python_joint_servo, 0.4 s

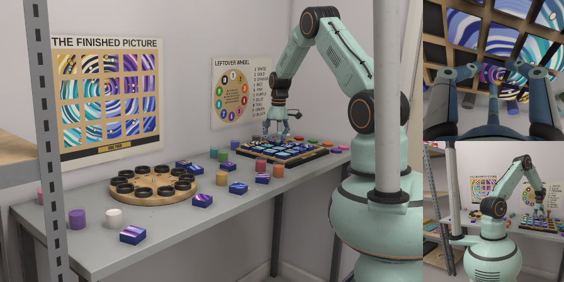R joints 40 38 91 7 46 -107, 402 -355 903, -1 1 -100, 47 88 0, 47, tips 0 -30 146, 28 16 146, -28 16 146. Torso joints 279. Base. Camera -167 1119 1297, 50 -83 -25, -85 -52 2
arm.servo_j([0.703, 0.656, 1.593, 0.122, 0.804, -1.860])
arm.gripper.move(0.047)
arm.move_thumb(0.000, -0.030, 0.146)
arm.move_index(0.028, 0.016, 0.146)
arm.move_middle(-0.028, 0.016, 0.146)
torso.move(0.279)
base.move(0.000, 0.000, 0.000)

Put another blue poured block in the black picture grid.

arm.servo_j([0.702, 0.673, 1.596, 0.124, 0.782, -1.862])
arm.gripper.move(0.032)
arm.move_thumb(0.000, -0.027, 0.145)
arm.move_index(0.023, 0.013, 0.145)
arm.move_middle(-0.023, 0.014, 0.145)
